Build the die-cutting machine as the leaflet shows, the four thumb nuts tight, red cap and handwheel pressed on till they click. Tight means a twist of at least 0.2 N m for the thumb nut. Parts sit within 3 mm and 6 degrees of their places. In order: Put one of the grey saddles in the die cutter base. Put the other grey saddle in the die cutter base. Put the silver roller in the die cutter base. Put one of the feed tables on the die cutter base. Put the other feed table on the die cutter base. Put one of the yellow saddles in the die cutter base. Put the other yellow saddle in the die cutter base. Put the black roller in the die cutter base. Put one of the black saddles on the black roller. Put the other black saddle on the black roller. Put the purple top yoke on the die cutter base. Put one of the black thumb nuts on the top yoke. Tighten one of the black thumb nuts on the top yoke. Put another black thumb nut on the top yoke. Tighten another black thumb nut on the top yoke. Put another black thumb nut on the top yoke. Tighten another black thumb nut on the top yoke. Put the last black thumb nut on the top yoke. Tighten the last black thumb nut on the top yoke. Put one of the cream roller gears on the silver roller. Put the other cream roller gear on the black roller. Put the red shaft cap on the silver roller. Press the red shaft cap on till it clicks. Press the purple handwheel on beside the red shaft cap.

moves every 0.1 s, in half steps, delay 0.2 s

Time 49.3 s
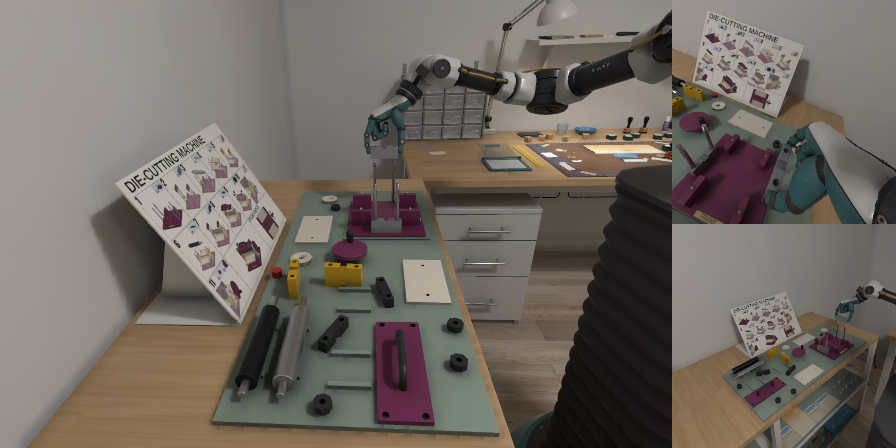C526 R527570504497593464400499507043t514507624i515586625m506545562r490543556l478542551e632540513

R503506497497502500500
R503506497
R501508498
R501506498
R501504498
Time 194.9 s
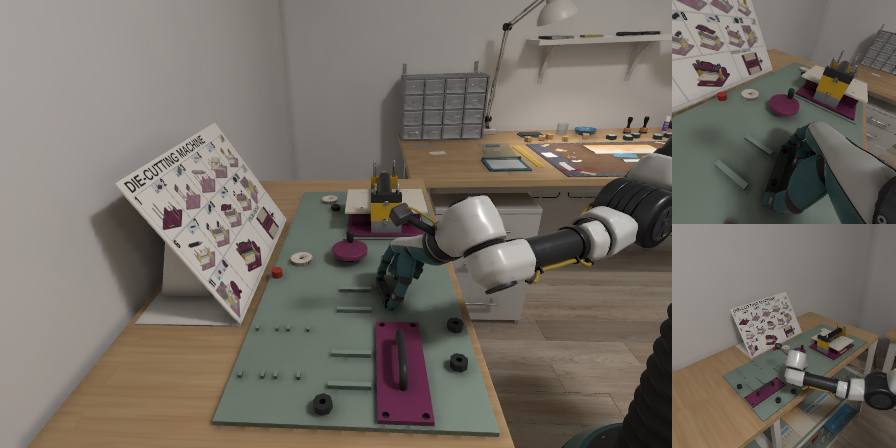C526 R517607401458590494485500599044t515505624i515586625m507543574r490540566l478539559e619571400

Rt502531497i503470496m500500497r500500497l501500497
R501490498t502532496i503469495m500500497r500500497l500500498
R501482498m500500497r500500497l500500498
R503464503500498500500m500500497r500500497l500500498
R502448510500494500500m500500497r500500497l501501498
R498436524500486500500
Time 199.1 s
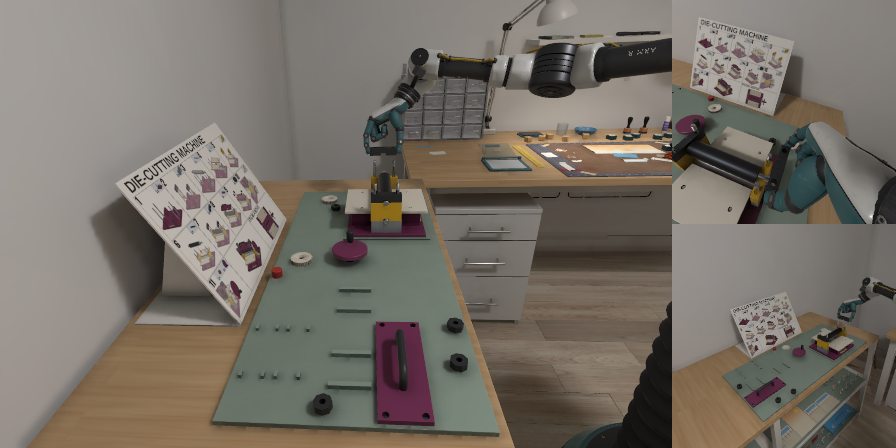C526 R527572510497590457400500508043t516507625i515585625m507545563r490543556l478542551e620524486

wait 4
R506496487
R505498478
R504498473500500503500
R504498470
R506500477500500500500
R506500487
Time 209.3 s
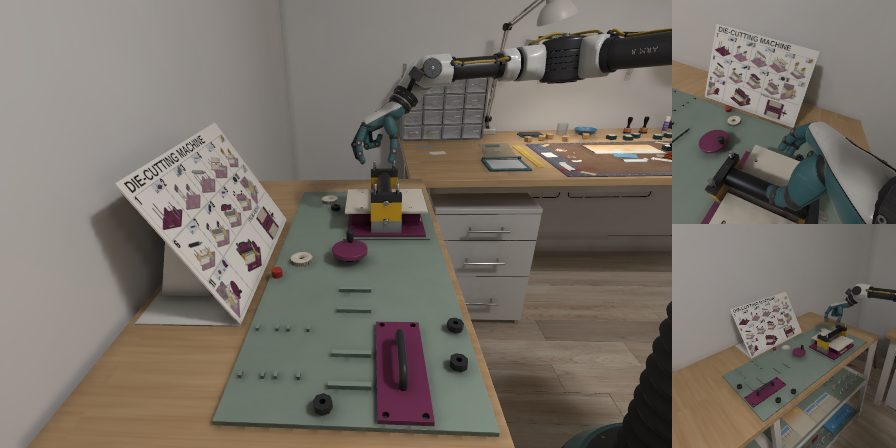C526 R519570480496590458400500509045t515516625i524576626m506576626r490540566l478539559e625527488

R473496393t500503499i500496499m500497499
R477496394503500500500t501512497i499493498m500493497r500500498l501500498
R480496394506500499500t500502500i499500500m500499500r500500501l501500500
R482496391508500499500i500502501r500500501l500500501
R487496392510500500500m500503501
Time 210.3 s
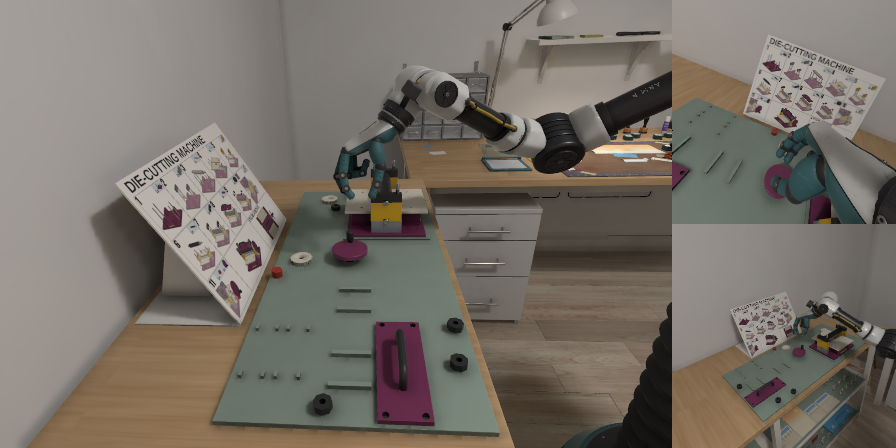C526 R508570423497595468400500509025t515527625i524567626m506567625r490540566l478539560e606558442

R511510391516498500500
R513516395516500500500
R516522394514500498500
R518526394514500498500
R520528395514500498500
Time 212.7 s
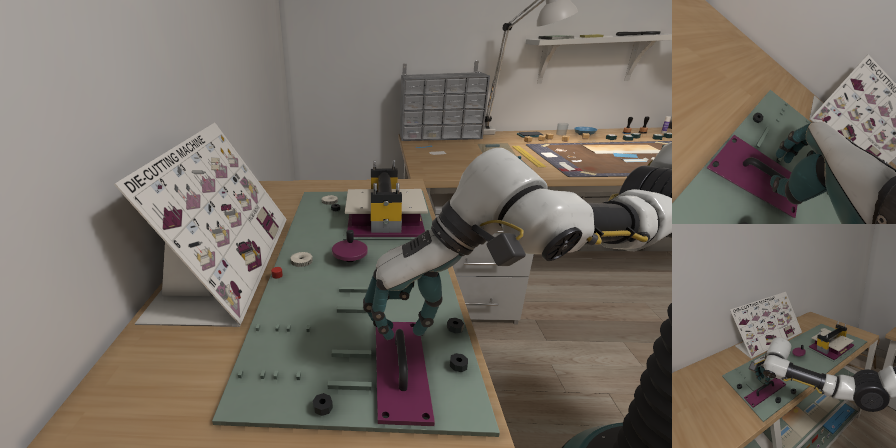C526 R518591357500600500400500508025t515527625i524567626m506567625r490540566l478539560e616560383

R503532500
R504528501
R503516500
R503506500
hold
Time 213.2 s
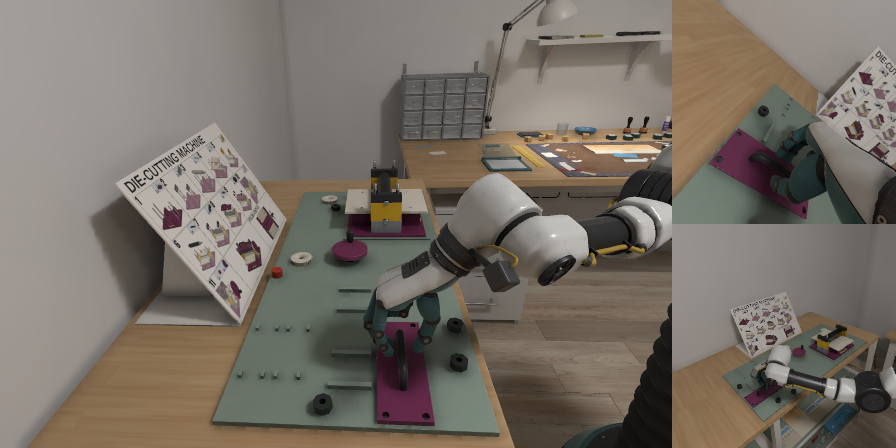C526 R518600357500600500400500508025t515527625i524567626m506567625r490540566l478539560e617562384

R503498500
hold
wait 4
Rt500506500i500494500m500490500
hold
Rt500506500i500493500m500495500
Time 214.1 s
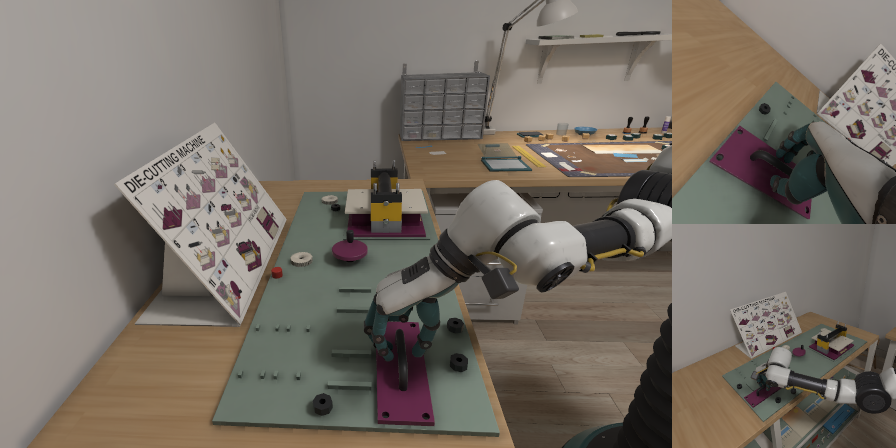C526 R518601357500600500400500508025t515527625i524567626m506567625r490540566l478539560e617562384

Rt500505500i500494500
Rt500503499i500498499m500497499
R504496498t501510496i499495497m500493497r500500498l501500498
R504494498t502518493i498491496m500490496r500500497
R504490498t503523490i498489495m499488494r500500497l501500497
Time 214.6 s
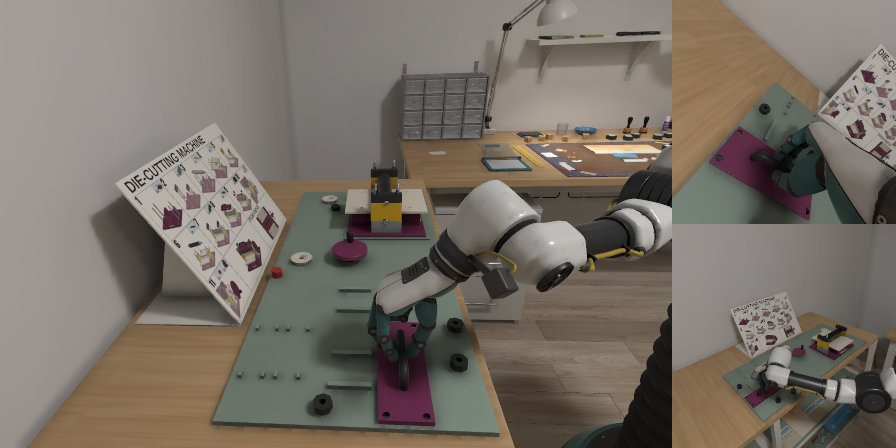C526 R518601357500600500400500508009t515534624i524559626m506559625r490540566l478539560e617562384

R501480498t503523490i498489496m499488494r500500497
R501470498t503524490i498488496m499487494r500500497l501500497
R503464500r500500497
R503462500r500500497l500500498
R503466500t502524490r500500497l500500498
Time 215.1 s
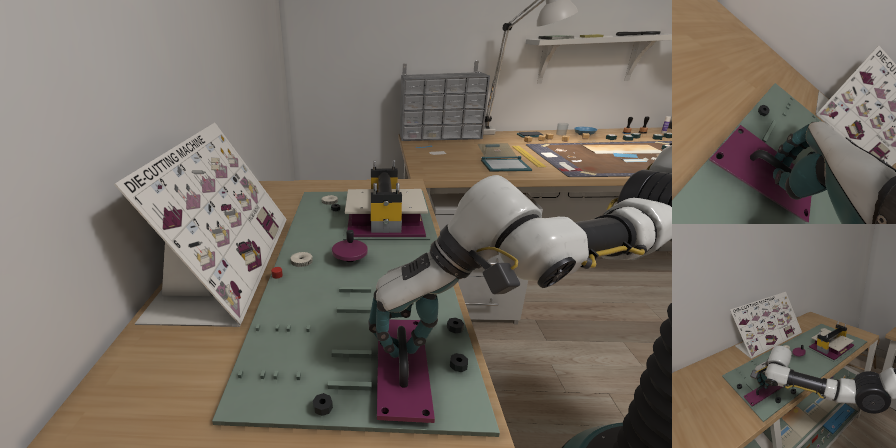C526 R518597357500600500400500508006t515536623i523558625m507557625r490540561l479539555e617561384

R503472500t502522491i498489496m499488494l500500498
R503482500t502521491i498490496m499489494r500501498l500501498
Rt502520492i499491496m498489495
Rt501519493i499491497m498490495
Rr499501499l500501499
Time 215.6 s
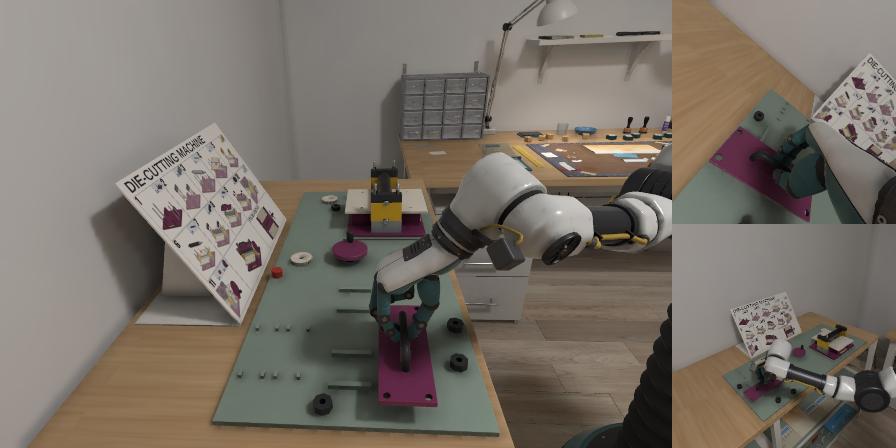C526 R518592357500600500400500508006t515536624i523558625m507557625r491540558l479540552e616560383

hold
B499497500
Rt502518493i498492497r500502499l500501499 B495490500
B489480500
Rt501517494m500491496 B484471500
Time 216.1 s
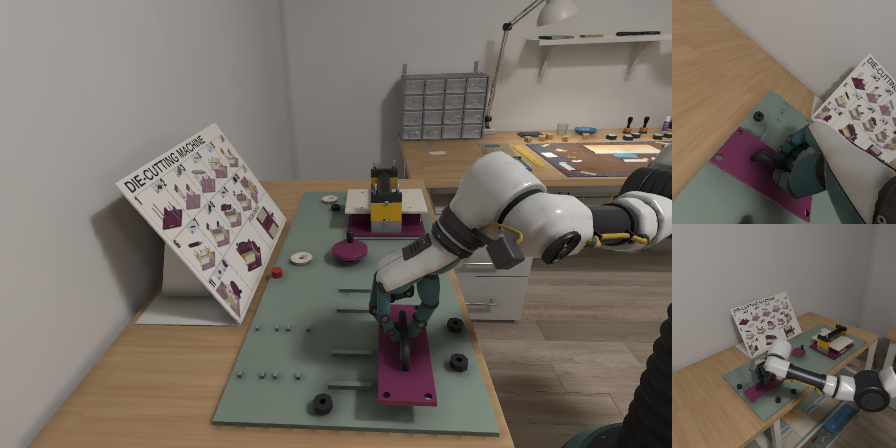C526 R518592357500600500400500508006t515536624i524558625m506557625r490541557l478541551e616560385

Rt501518493m500490495 B482466500
B482466500
B484470500
B488477500
B493487500
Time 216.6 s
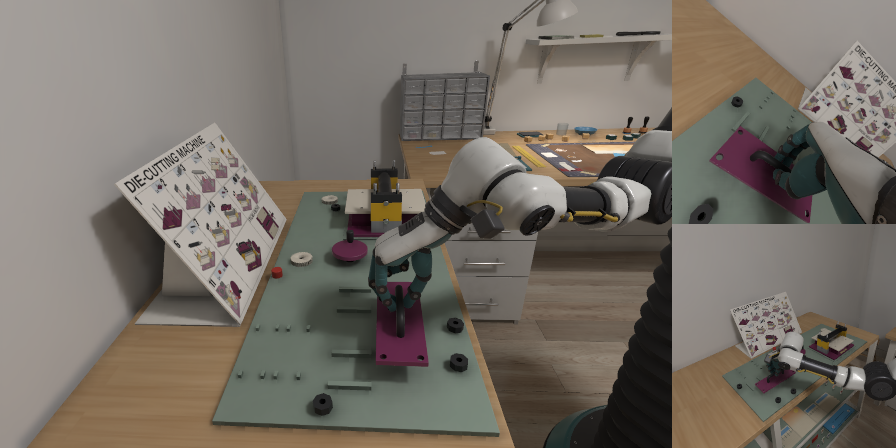C526 R519592377500600499400500508006t515536624i523558625m506557625r490543556l478542550e617560404

hold
hold
hold
hold
hold
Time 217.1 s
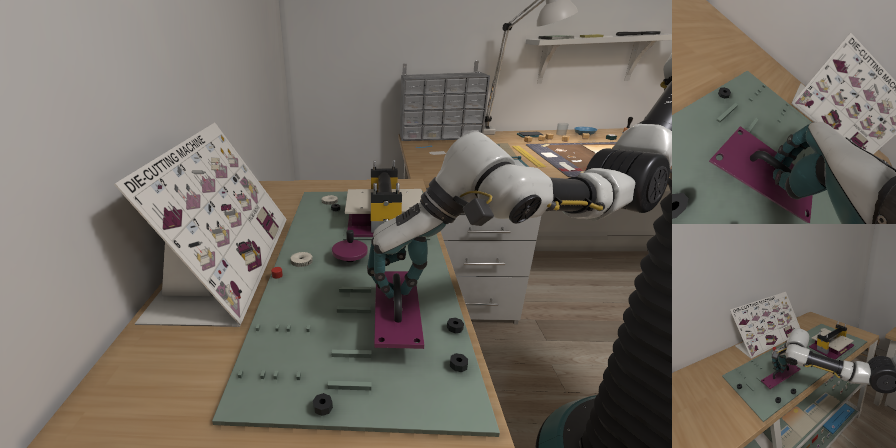C526 R519592380500600500400500508007t515536624i523558625m506557625r490543556l478542550e617560407

hold
hold
hold
hold
hold
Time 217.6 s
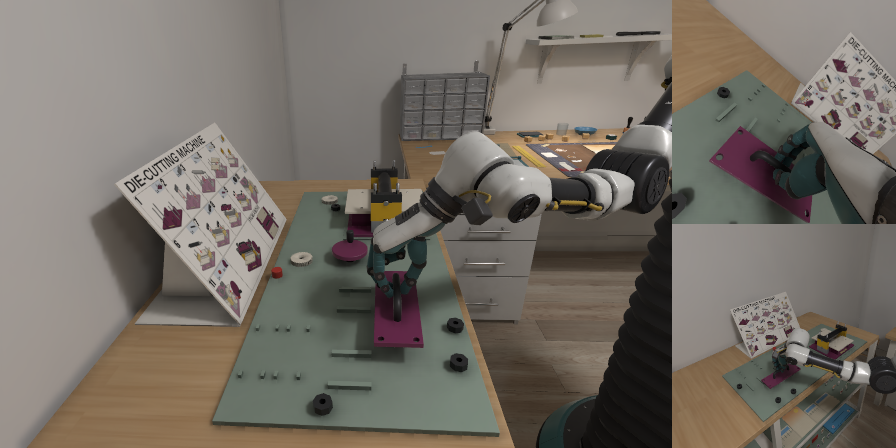C526 R519592381500600500400500508006t515536624i523558625m506557625r490543556l478542550e617560407

R504488511
R506482525
R506470546
R507460565
R508450583
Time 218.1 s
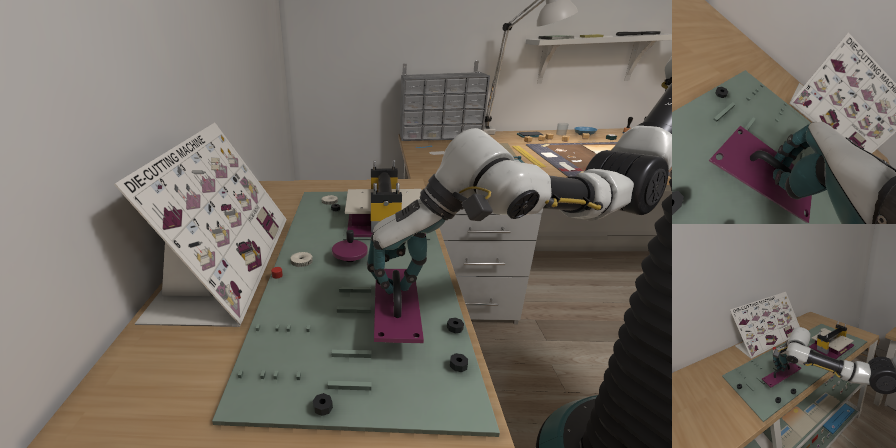C526 R519590385500600500400500508006t515536624i523558625m506557625r490543556l478542550e617562410

R510446590
R510444593500498500500
R510444593
R510446593
R510444593
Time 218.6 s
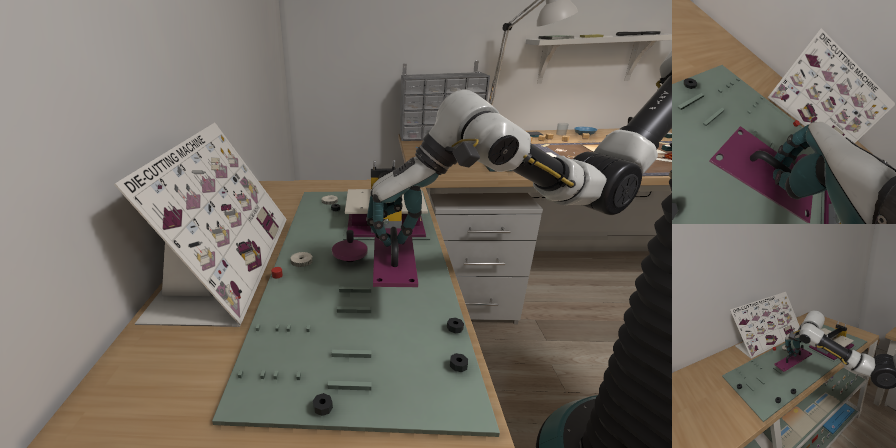C526 R521578407499600499400499507006t515536624i523558625m506557625r490543556l478542550e614566425

R509444592
R510446593
R509452594498500499500
R511460598
R511470601500498500500
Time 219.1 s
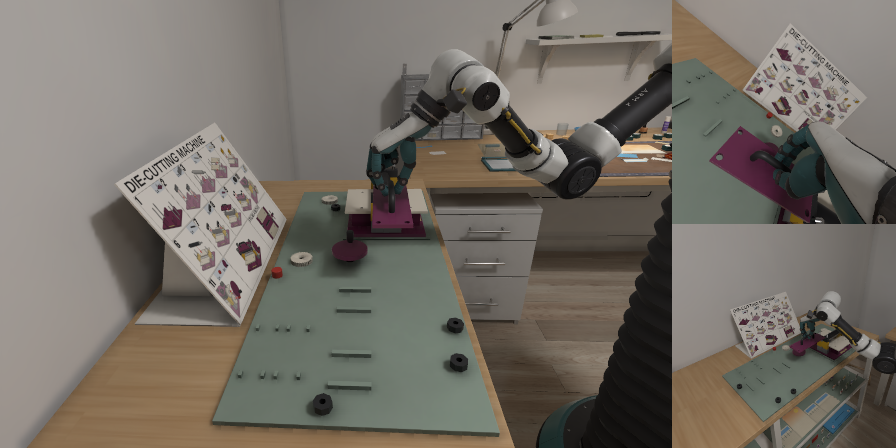C526 R522565432499600499400499507006t515536624i523558625m506557625r490543556l478542550e609564448

R511482601
R510490603
R511494604
R511494604
R511494604t500517493i500493497m499489494
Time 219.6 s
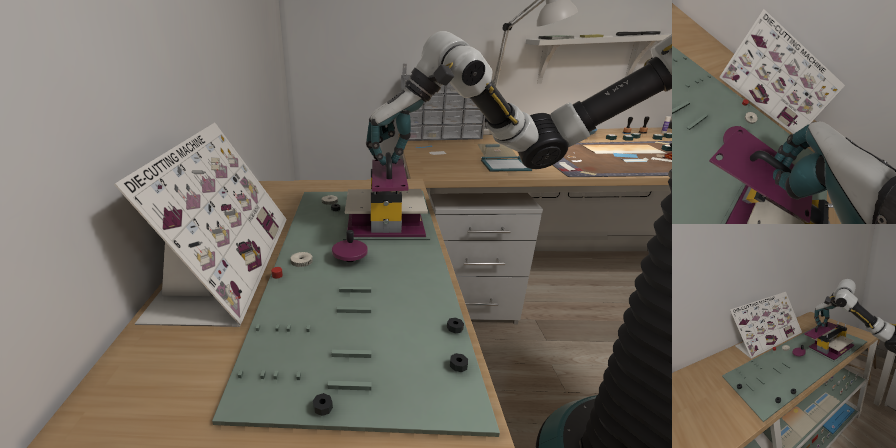C526 R524561460500600499400500506006t515536624i523558625m506557625r490543556l478542550e614556482

R510496596
R509500579499500502500
R506506553t501521492i498492498m499488494
R505510532t501523490i498491497m499487493
R503512515500500500500t501524490
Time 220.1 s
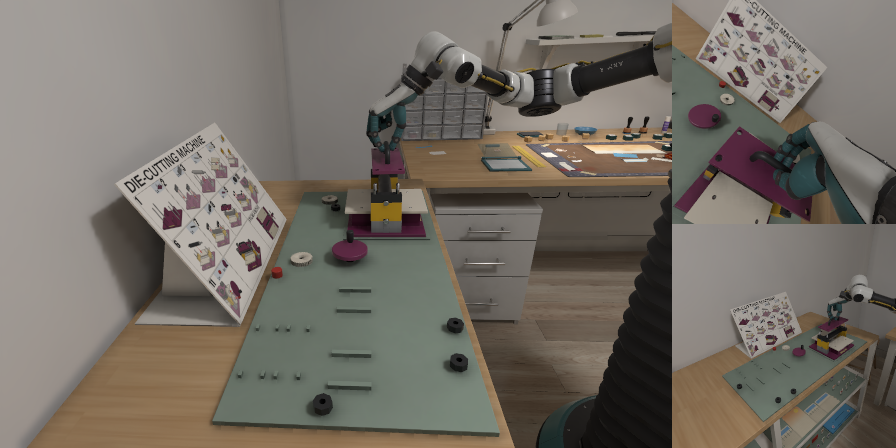C526 R526562484500600499400500506006t515536624i524558625m506557625r490543556l478542550e626531511

R502506504t501523491
R501502498t501522491
Rt501521492i498492497
Rt501519492i499493497m499488494
Rt501518493m499489494
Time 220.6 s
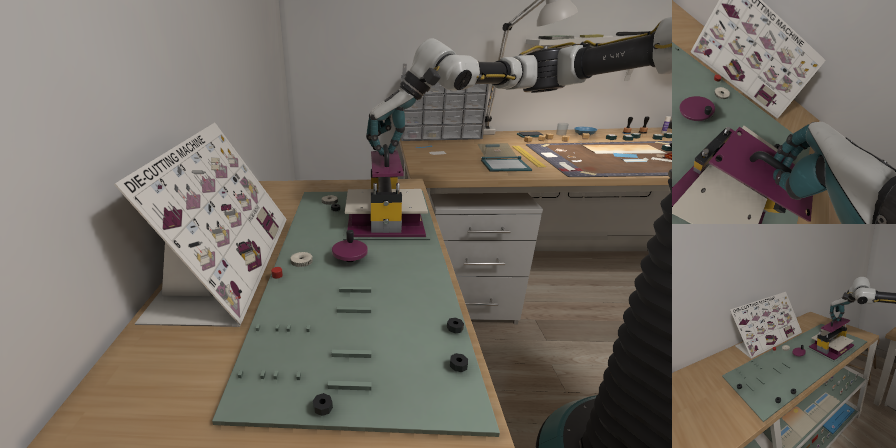C526 R526565487500600498400500505006t514536624i524557625m506557625r490543556l478542550e628528513

hold
Rt501519493
Rt501521492m500488494
Ri498492497
hold
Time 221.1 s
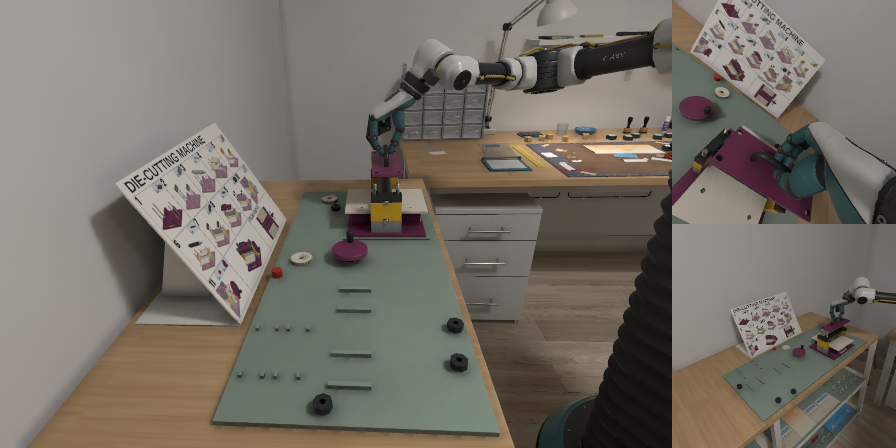C526 R526565487500600498400500506006t515536624i524558625m506557625r490543556l478542550e628528513

hold
R502496491
R499498482t501519492i499493497
R500498472
R498500470502502501500
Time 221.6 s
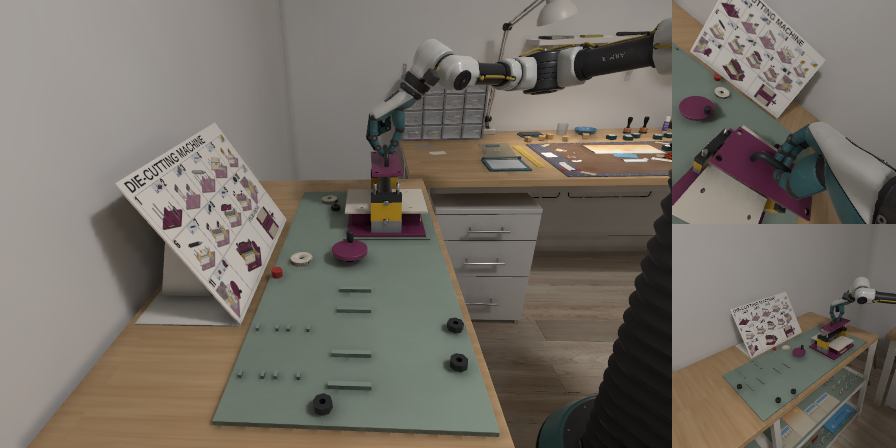C526 R526566486500600498400500506006t515536624i524558625m507557625r490543556l478542550e627533511

R499500479t502521492i498492498m499487493
R502498488t502523490i498491497m499486492
R503496497t502524490
R504500498t502523491
R504504498t501522491i498492497
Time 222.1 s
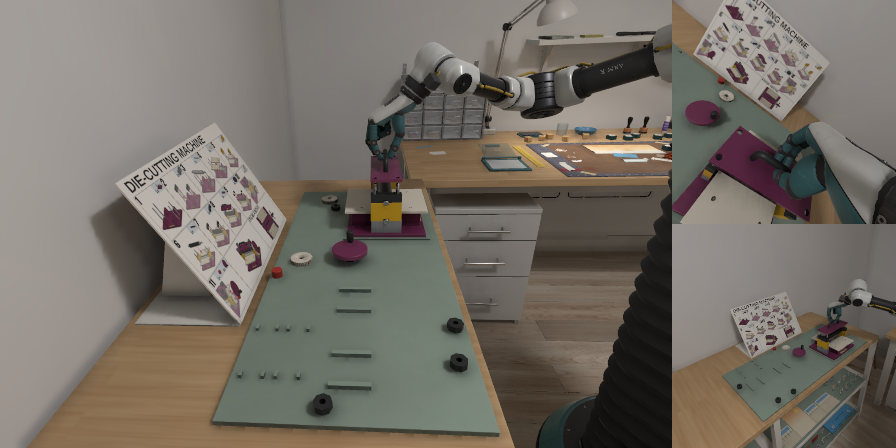C526 R525567481499600499400499507006t515536623i524558625m508557625r490543556l478542550e624541505

R501504498t501521491i498493497m497487493
R501502498t501520492
R501500498i499493498m498488494
R504498498t502521491i499492497
Rt502522491i499491497m499487493
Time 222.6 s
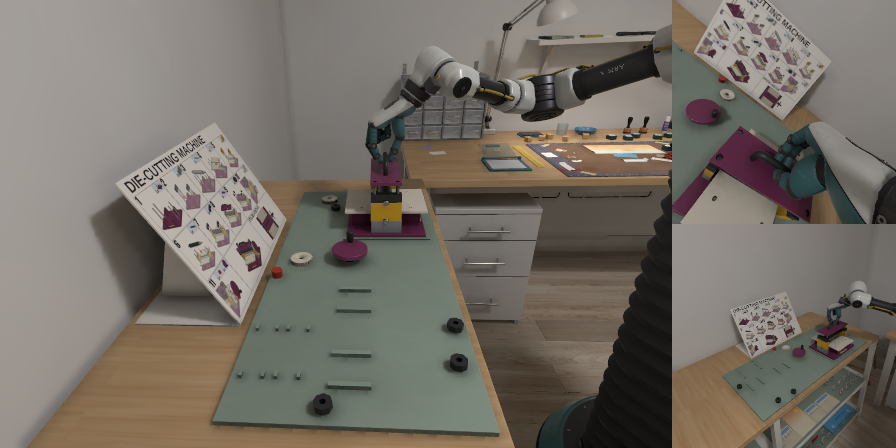C526 R525569481499600499400499506006t515536623i523558625m506557625r490543556l478542550e625542505

R503494500i499492497
Rt502521492
hold
R503498500
R503502500500498500500
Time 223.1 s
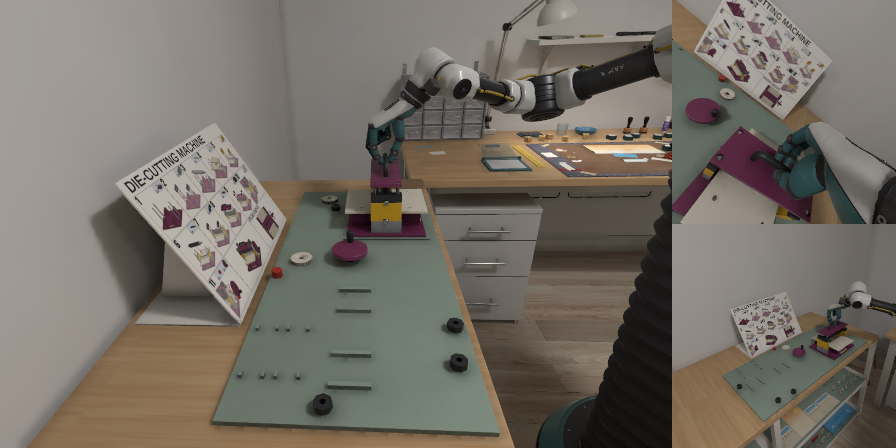C526 R525569481499600499400499506006t515536624i524558625m506557625r490543556l478542550e625542505

R503506500497498500500t501520492i498493497m500488493
R503508500497498500500
R503508500i499493498m499488494
R503506497t501521491i499492497m498487493
R503506497t502522491
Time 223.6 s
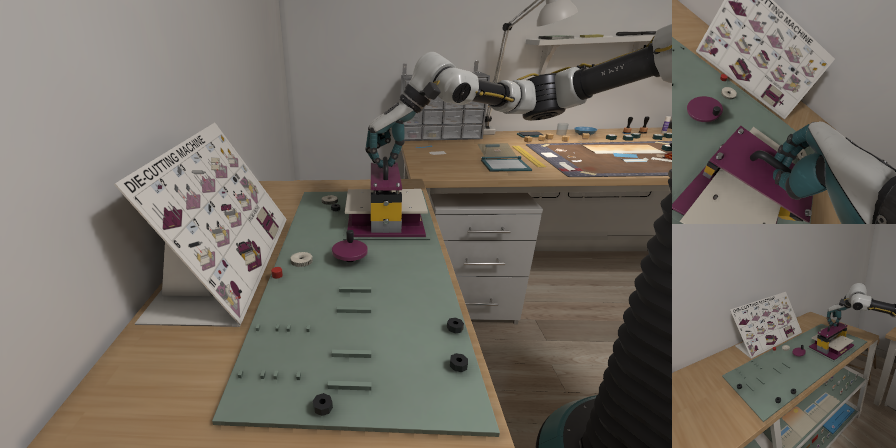C526 R525572482499600498400499505006t515536624i524558625m507557624r490543556l478542550e626542506

R501502498
hold
hold
hold
hold
hold
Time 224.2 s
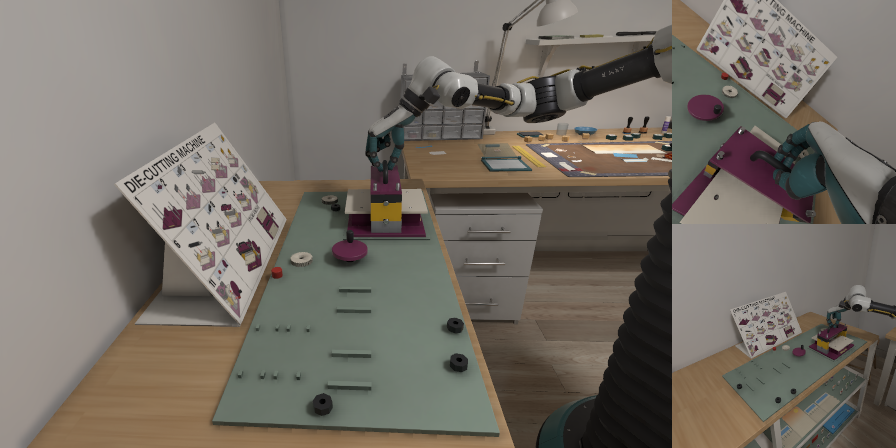C526 R525574482499600497400499505006t515536624i524558625m506557624r490543556l478542550e626543505

R503496497t501519492m500488494
Rt500508497i499497499m500495498
Rt500499500i500501500m500501500
Rt500497500i500503500m499503500
R503496500t500496500i500505500m499505500
Rt500495500i500506500m500506500r500499504l500498503
Ri500504500l500499503
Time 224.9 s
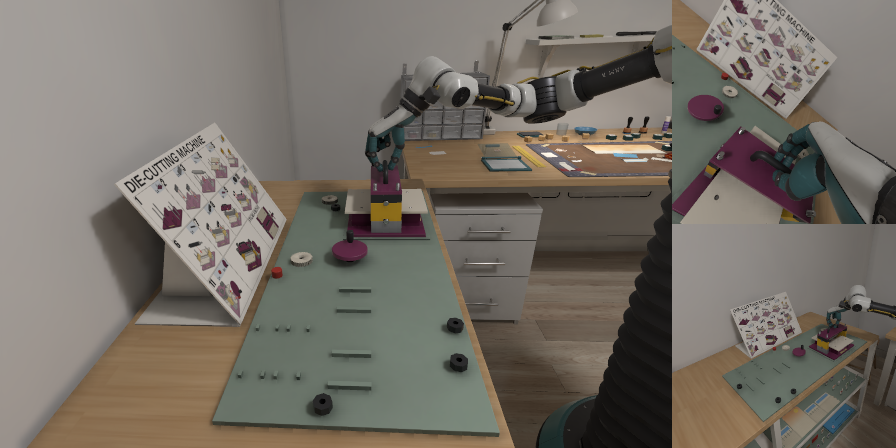C526 R525574481499600498400499505011t515533624i524560625m506560625r490543556l478542550e626544505

Rr500498507l501498506
Rt500499501r500500504l501499503
R503492497r500500503l500500502
R504486498r500500502l500500502
R503474500
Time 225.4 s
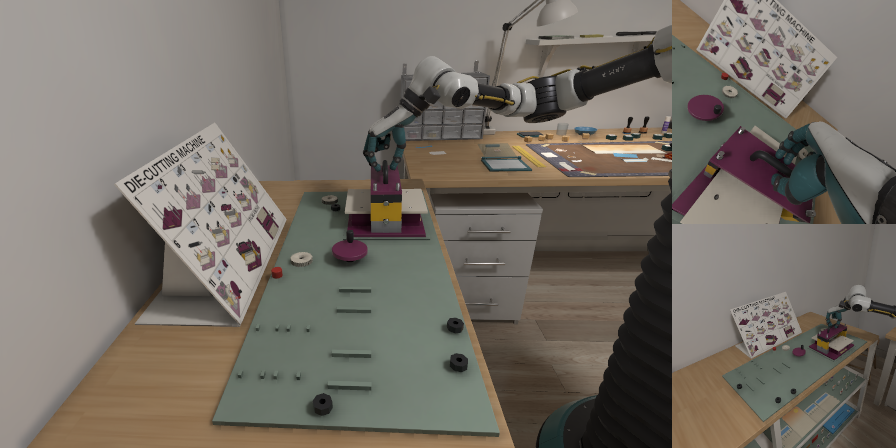C526 R525574481499600497400499505021t515529624i524565625m506565625r490541563l479540556e626543505

R501464498r500500502
R501464498r500499501l500500502
R501474498r500499501
R503484500r500499501
hold
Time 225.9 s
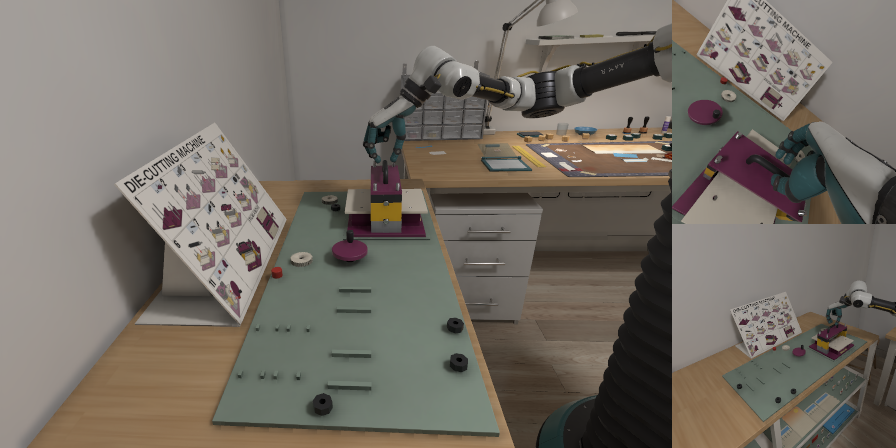C526 R525567482499600498400499505021t515529625i524565625m506565625r490541565l478539559e625540507

hold
hold
R503496484500496500500t500494500i500506501m500506501
R505496468500490500500
R507496444500484500500i500505500m500505500
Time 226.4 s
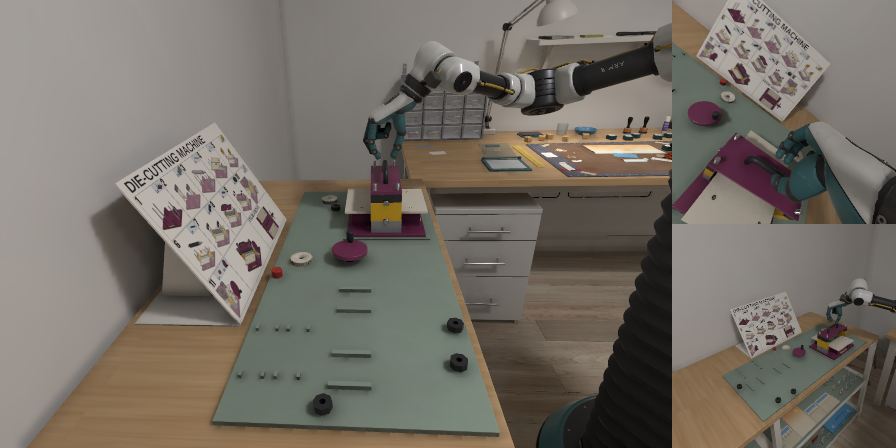C526 R525566481499600498400499505022t515528625i524565625m506565625r490540566l478540559e625540506

R509498422500476500500
R511500404502472501500
R511502396502470501500
R511510391500468500500
R511516391500466500500
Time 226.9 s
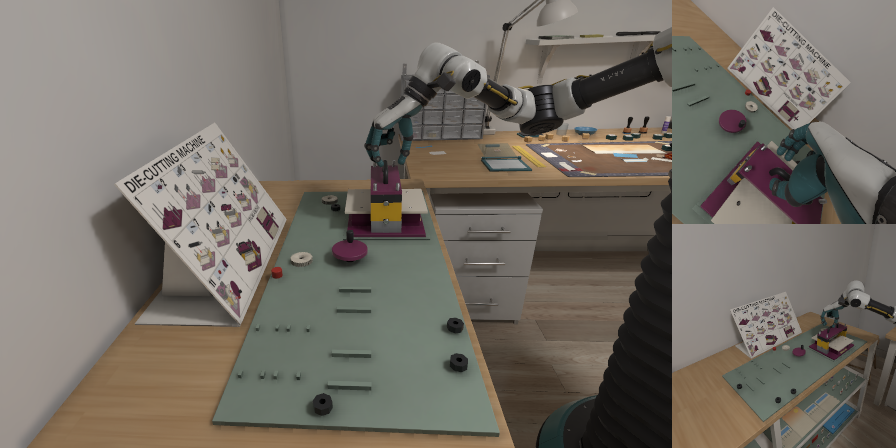C526 R527567463499600498401499486033t515523625i524571625m506571625r490540566l478540559e620554492

R513522395500468500500
R511526396502468501500
R511530396502468501500
R513528395500468500500
R513528395500468500500
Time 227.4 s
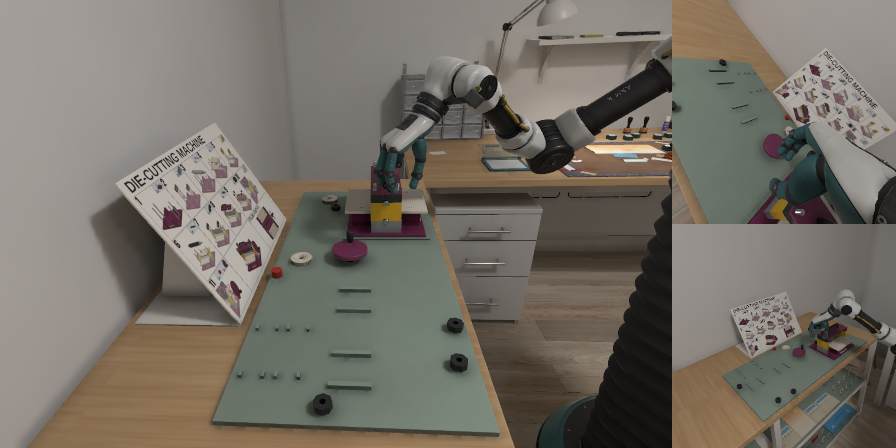C526 R530573435500600498410499457033t515523625i524571625m506571625r490540566l478540559e616567466

R513528398500468500500
R513528398500470500500
R513528395502470501500
R511528394502468501500
R513528395500468500500
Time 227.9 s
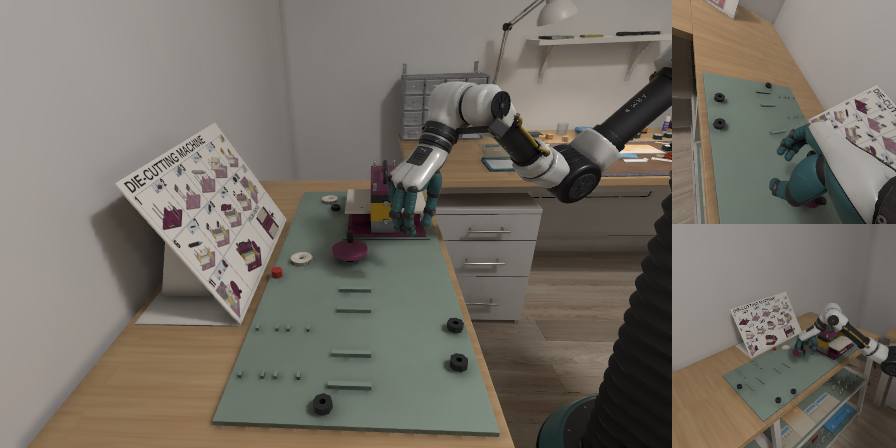C526 R533581407501600499426499433033t515523625i524571625m506571625r490540566l478540559e616571440

R513528395500468500500
R513528395499468502500
R513528395500468503500
R513528398502470501500
R512524405500472500500
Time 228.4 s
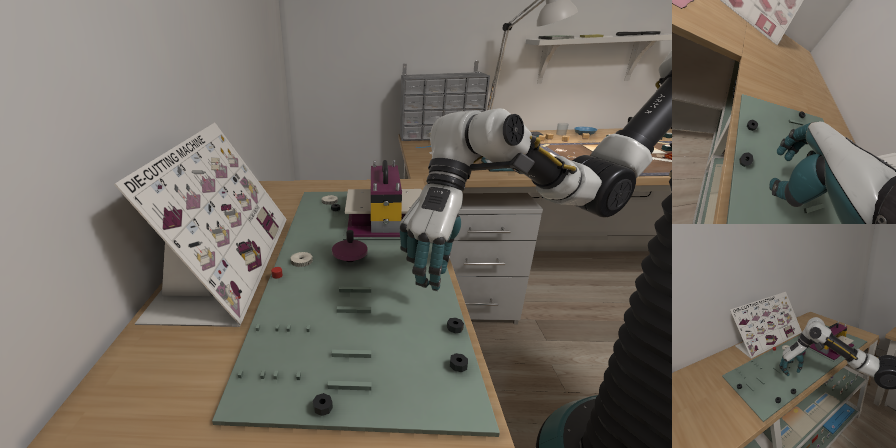C526 R536590379501600499449500414033t515523625i524571625m506571625r490540566l478540559e617567419

R509522415499474502500
R508514439499482502500
R507508462499488502500
R505502484
R504498495
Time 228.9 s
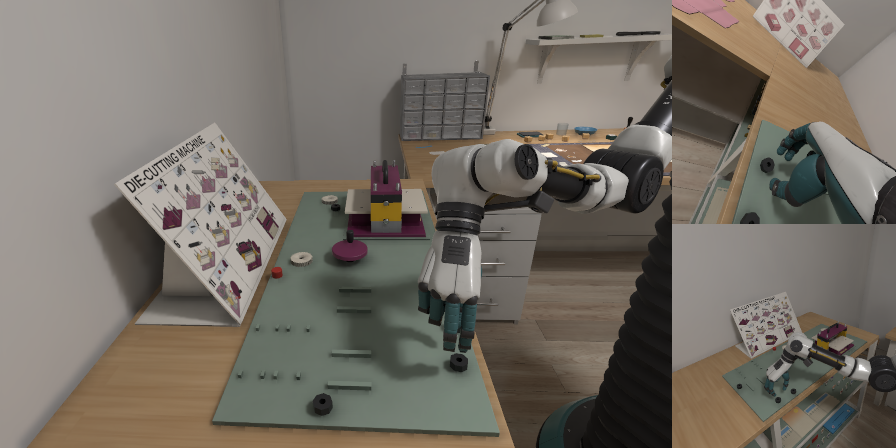C526 R538597358501600500469500405033t515523625i524571625m506571625r490540566l478540560e616560408

hold
hold
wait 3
R503502500
R503512500
R503524500
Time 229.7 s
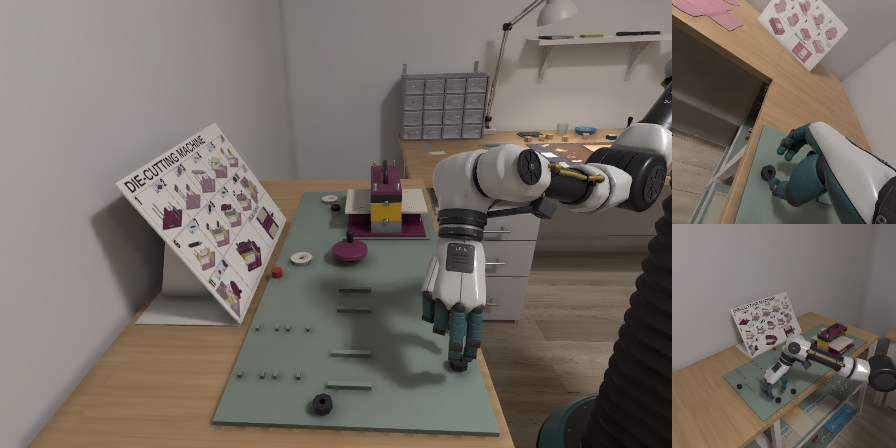C526 R538597357500600499471499404033t515523625i524571625m506571625r490540566l478540559e616560408

R503532500
R503532500502502501500
R503528500
R504516498500500500500
R504508498
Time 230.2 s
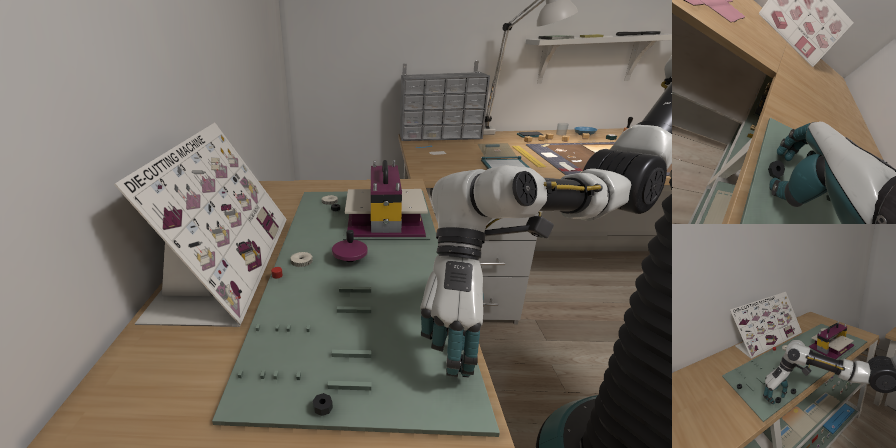C526 R538605357500600500470500405033t515523625i524571625m506571625r490540566l478540560e617561408

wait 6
Rt501499499
hold
hold
hold
Rt499503500i500496500m500495500
Rt499503501
Rt500503501i500496500m500495500
